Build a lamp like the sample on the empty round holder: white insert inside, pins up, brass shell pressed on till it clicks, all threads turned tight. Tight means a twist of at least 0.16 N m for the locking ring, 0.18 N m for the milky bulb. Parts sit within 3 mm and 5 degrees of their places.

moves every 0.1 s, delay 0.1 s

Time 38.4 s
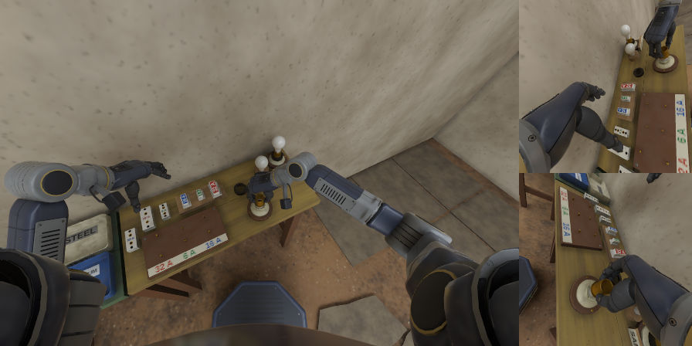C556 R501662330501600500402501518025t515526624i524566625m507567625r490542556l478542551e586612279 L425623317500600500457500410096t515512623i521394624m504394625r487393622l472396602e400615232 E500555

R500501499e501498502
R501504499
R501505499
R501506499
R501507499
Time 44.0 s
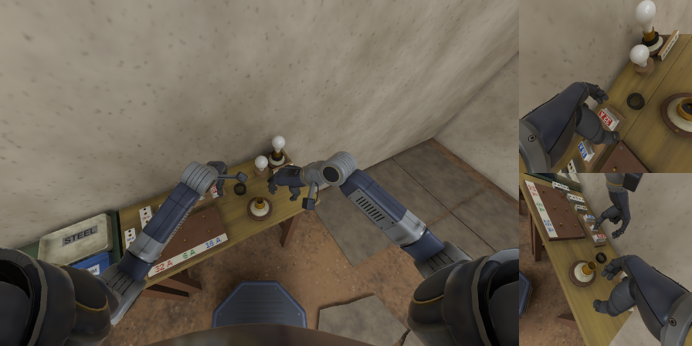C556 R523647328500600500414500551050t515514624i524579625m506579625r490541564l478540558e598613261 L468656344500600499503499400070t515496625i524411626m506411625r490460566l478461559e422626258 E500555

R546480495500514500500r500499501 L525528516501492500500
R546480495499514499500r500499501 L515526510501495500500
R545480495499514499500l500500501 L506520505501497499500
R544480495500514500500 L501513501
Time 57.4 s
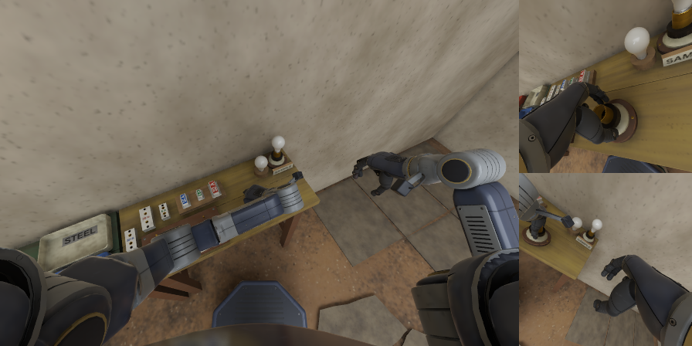C556 R577624323500600500459500591050t515514624i524579625m506579626r490540566l479539560e609605233 L499671330500600501581500441058t515490625i524417626m507417625r490460566l479461560e451622279 E500555

hold
hold
L499499499500500500500
Lt500495500i500504500m500505500
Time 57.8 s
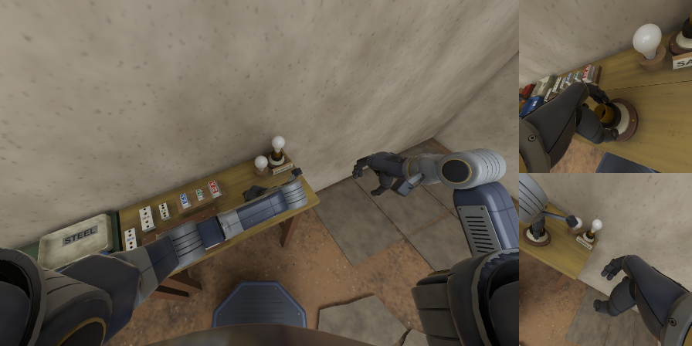C556 R577624323501600500459500591050t515514624i524579625m506579626r490540566l479539560e609605233 L500671330499600500585501447058t515490625i524417626m507417625r490460566l479461560e454622280 E500555

hold
Li500504500m500505500
Lt500501500i500505500m500505500
Lt500501500i500505500m500505500
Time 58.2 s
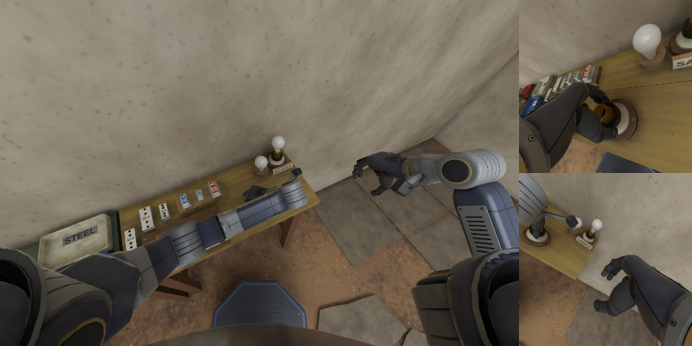C556 R577624323500600500459500591050t515514624i524579625m506579626r490540566l479539560e609605233 L500671330499600500585501447050t515487625i523421626m507422625r490460566l479461560e453622280 E500555

Li500506500m500501500
L499500500500503499500i500503500m500499500
L499500499500514499500t500494499i500503499m500503499l500500499
L500500499500527500500t500487499i500505499m499506499r500500498l501500498
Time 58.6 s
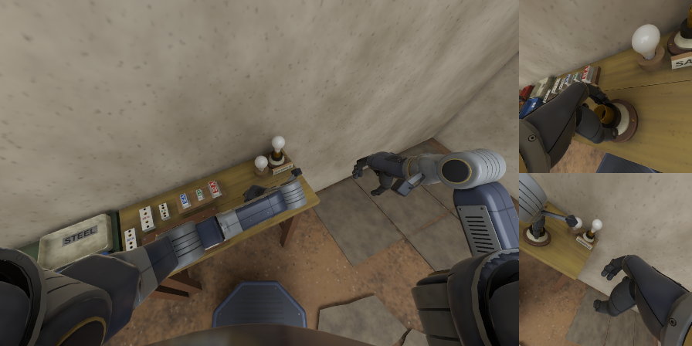C556 R577624323500600500459500591050t515514624i524579625m506579626r490540566l479539560e609605233 L499671330500600500582500443049t515488625i524425626m507423625r490460566l479461560e453622279 E500555

L500500499500539500500t500481497i499509498m499509498r500500497l501500497e469510482
L499500499500547500500r500500497
L499500499500550500500t500482497i499511498m500509498r500500497l501500497
L500500499500551500500r500500497e470507466
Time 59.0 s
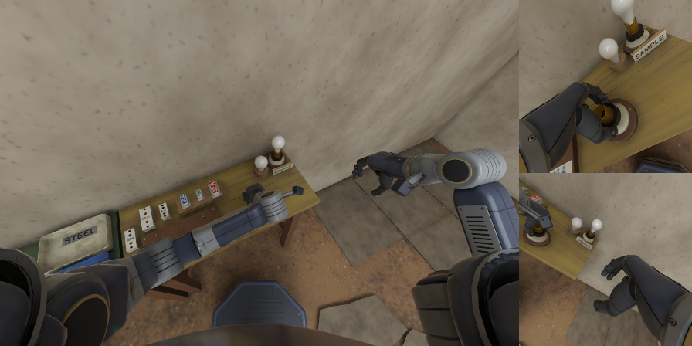C556 R577624323500600500459500591050t515514624i524579625m506579626r490540566l479539560e609605233 L500671330500600500533500406045t516485624i523425625m506425625r490460563l479461557e440626271 E500555

L500500499500551500500r500500497l501499498
L500500499500550500500r500500497l500500498e468495491
L500499499500549499500
L500500498499548499500r500499497l500500498
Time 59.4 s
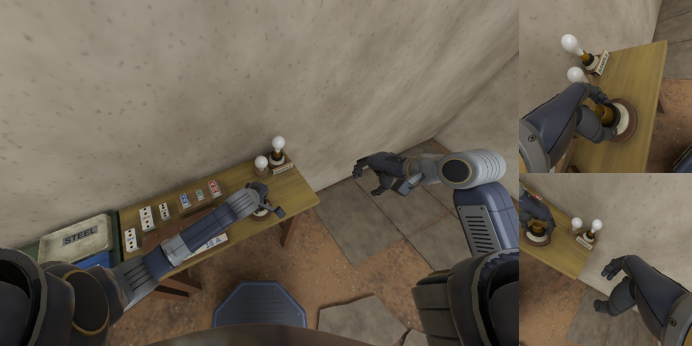C556 R577624323500600500459500591050t515514624i524579625m506579626r490540566l479539560e609605233 L500671331499600500458500409045t515485624i524426625m506425625r491460559l479461554e427627261 E500555

L500500498499545500500e462464544
L499500498499542500500
L499500498499541500500r499499499l500499499
L499500499499540500500
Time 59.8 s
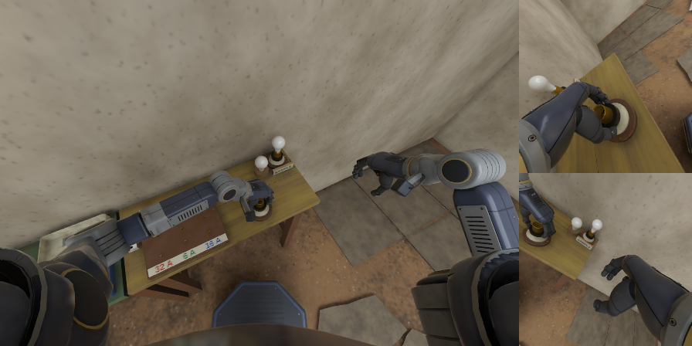C556 R577624323501600500459500591050t515514624i524579625m506579626r490540566l479539560e609605233 L501671330499600500410499456045t514485624i524426625m506425625r491459557l479461552e412613277 E500555

L498500499499541500500
L498500499499544500500r500498499l500499499
L499500499499547500500
L499499498499550500500
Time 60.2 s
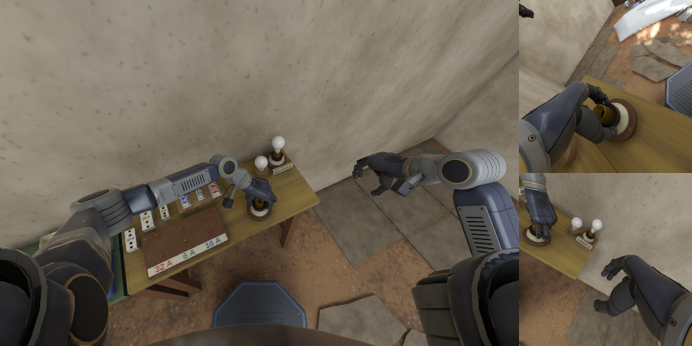C556 R577624323500600500459500591050t515514624i524579625m506579626r490540566l479539560e609605233 L500672330499600501402499519045t515485624i524426625m506425625r490458556l478459551e414603292 E500555

L499499498499551500500
L499500498499551500500e550482529
L499499498500549500500
L499499499500541500500
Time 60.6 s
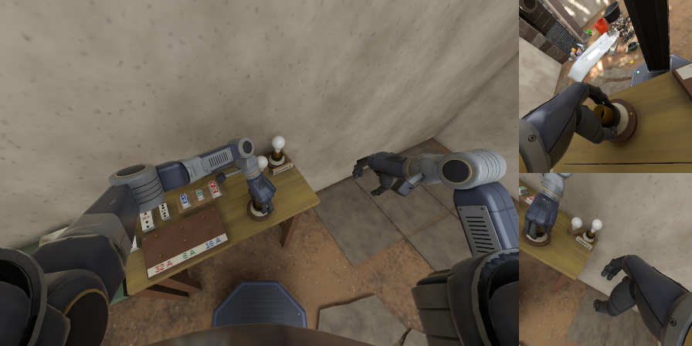C556 R577624322501600500459500591050t515514624i524579625m506579626r490540566l479539560e609605232 L500671329500600500443500582045t515486624i524426625m506425625r490457556l478459551e432597303 E500555

L499499499500531500500
L499499499500517500500
hold
hold
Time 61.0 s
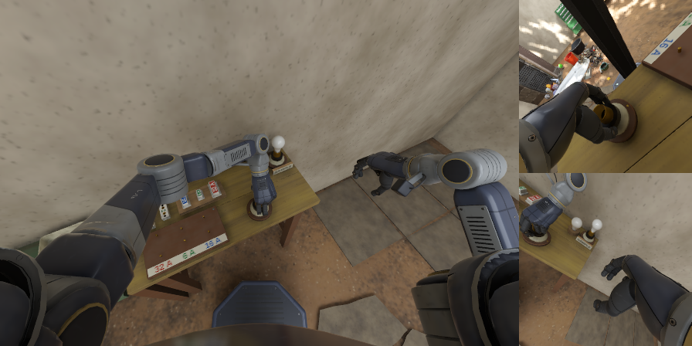C556 R577623322500600500459500591050t515514624i524579625m506579626r490540566l479539560e609605232 L500671329500600500478500597045t515486624i524426625m506426625r490457556l478459551e447593308 E500555

hold
hold
L500499498
L500498498
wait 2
Lt500490499i499504499m500504499
Lt500501500i500501500m500501500
Lt500501500i500498500m500498500
L499498499500498500500t500502500i500497500m500497500
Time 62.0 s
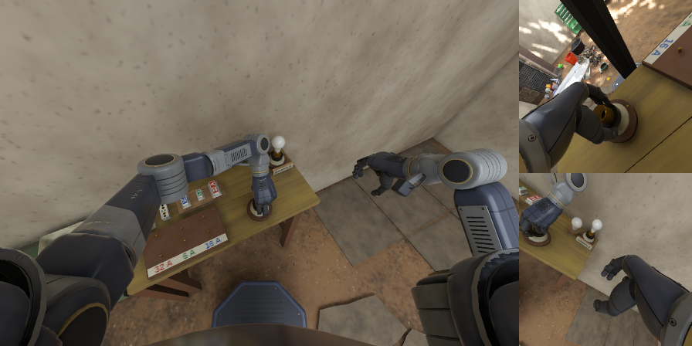C556 R577623322500600500459500591050t515514624i524579625m506579626r490540566l479539560e609605232 L500671329500600500477500597047t515487624i524426625m506426625r490457556l478459551e447593307 E500555

L499499499500488500500t500503500i500496500m500496500e488500499
L499500499500476500500t500504500i500493500m500493500r500501502l500501501
L499500499501464500500i500494500m500494500r500503503l500502505
L499500499501454500500t500499500r500502506e452515482
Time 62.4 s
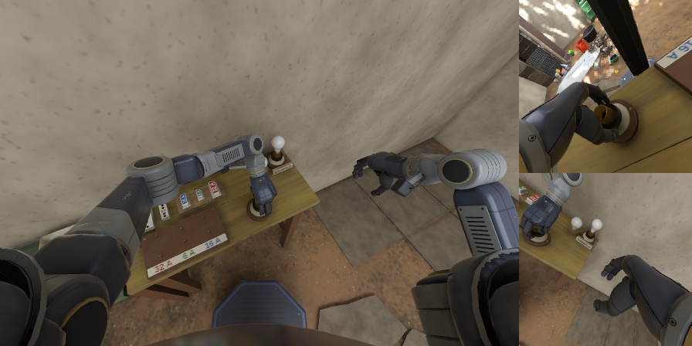C556 R577624322500600500459500591050t515514624i524579625m506579626r490540566l479539560e609605232 L500671329499600500453500588057t515492624i524420625m506419625r490458557l478460551e441594307 E500555

L499499500500450500500i500498500r500501504
L499499500500450499500l501500502
L499500500501450500500r500500502l501500502e461514470
L500500499501451500500
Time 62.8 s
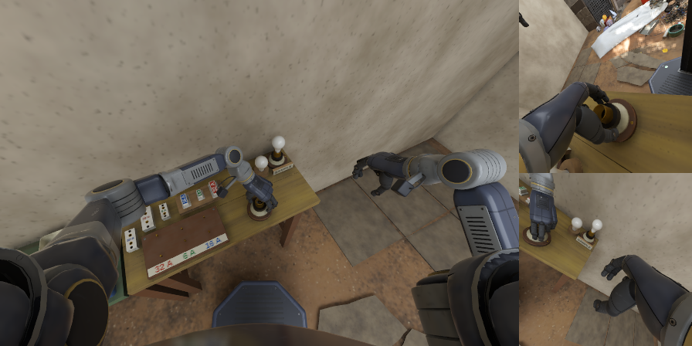C556 R577624322500600500458500591050t515514624i524579625m506579626r490540566l479539560e609605232 L501671330499600500405499532058t516490624i524417625m506417625r490460562l478461556e421601296 E500555

L500499499500455499500r500500502l500500502
L500499499500459499500r500500502l500500502
L500500499500461500500r500500502
L500500499500461500500r500500502
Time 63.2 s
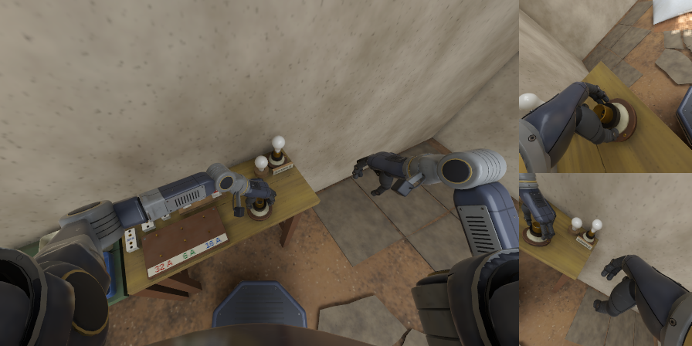C556 R577624323500600500459500591050t515514624i524579625m506579626r490540566l479539560e609605233 L501671330499600500406499466058t516490624i524417625m506417625r490460564l478461559e410606285 E500555

L500499500500460500500
L499499501501456501500
L498500500501453501500
L498501500500451501500e544527472
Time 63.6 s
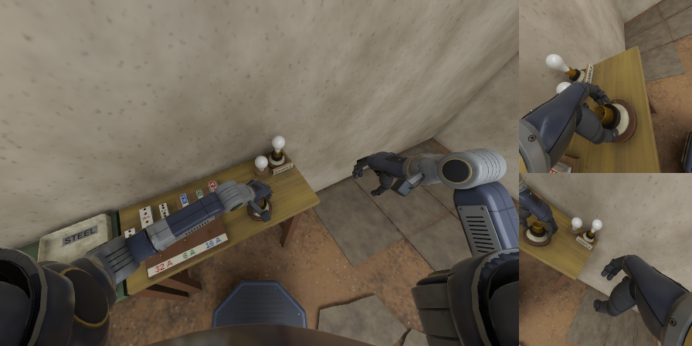C556 R577624323501600500459500591050t515514624i524579625m506579626r490540566l479539560e609605233 L501671330501600500445500417058t516490624i524417625m506417625r490460566l478461559e417620269 E500555

L497502499500449501500e540514494
L496502499500449502500
L496502499500449502500
L497501498500449501500e535490536
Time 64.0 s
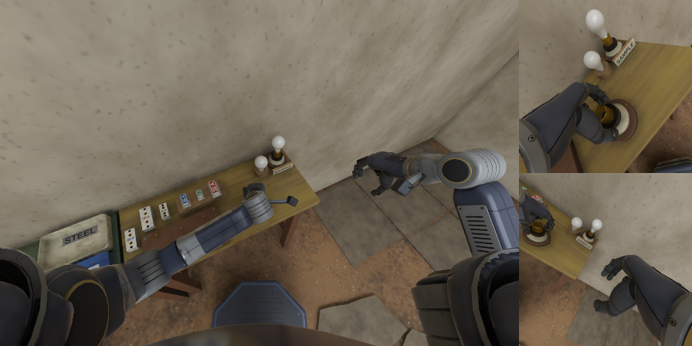C556 R577624323501600500459500591050t515514624i524579625m506579626r490540566l479539560e609605233 L500671331500600500518500402058t516490624i524417625m506417625r490460566l478461559e434628265 E500555

L498500497500449501500
L499499498500456501500
L500500497499466501500
L499500497499479500500
